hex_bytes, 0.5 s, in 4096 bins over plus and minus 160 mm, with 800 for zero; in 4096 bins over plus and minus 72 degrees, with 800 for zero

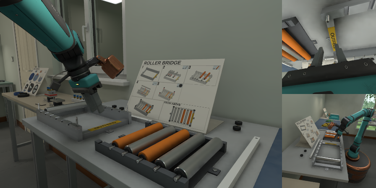R -156 153 620, 31 93 22, -74 9 67, 35. Camera 248, 0 16 99, 100 1 0

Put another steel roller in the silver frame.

8601FA84B8437ED7E8ADC
